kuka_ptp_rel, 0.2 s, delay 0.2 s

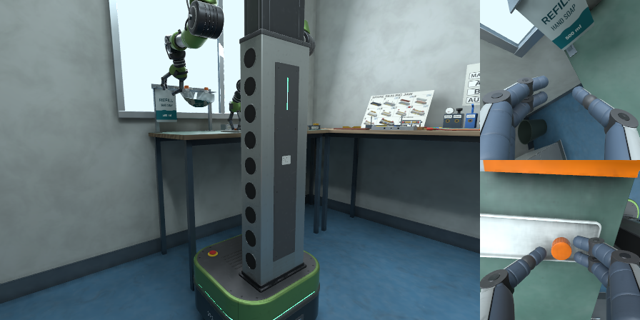R joints -18 -23 94 -12 -32 -162, 337 -148 848, 0 0 -100, -99 -15 0, 35, tips 0 -27 145, 12 25 147, -12 25 146. L joints -5 -20 121 18 -80 44, 464 182 1047, 73 15 -66, -39 -70 -59, 32, tips 0 25 146, 12 -24 147, -12 -24 147. Torso joints 836. Base. Camera -779 665 864, 79 -59 -15, -60 -80 -1

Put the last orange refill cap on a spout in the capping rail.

R: PTP_REL {A1 -0.01, A2 0.12, A3 -0.44, A4 -0.12, A5 0.32, A6 0.14}
R: GRIP(25.7)
R: SET_thumb({thumb_x 0.0, thumb_y -0.7, thumb_z -1.0})
R: SET_index({index_x 0.0, index_y 1.9, index_z -1.0})
R: SET_middle({middle_x 0.0, middle_y 1.9, middle_z -1.0})
L: GRIP(31.3)
